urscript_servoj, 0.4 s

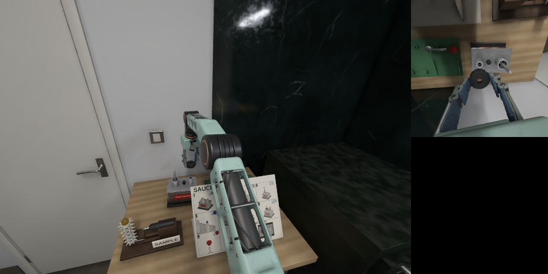R joints 0 53 7 46 -5 72 -7, 735 39 256, 17 3 -99, -20 98 0, 52. Torso joints 445. Base. Camera 10 114 754, 88 -20 -43, -22 -98 0
servoj([0.0053, 0.9222, 0.1261, 0.8038, -0.0818, 1.2483, -0.1188])
rq_move(160)
set_torso([0.445])
set_base([0.000, 0.000, 0.0000])

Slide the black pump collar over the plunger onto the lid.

servoj([0.0062, 0.9198, 0.1260, 0.8073, -0.0817, 1.2467, -0.1193])
rq_move(170)
set_base([0.001, 0.058, 0.0015])
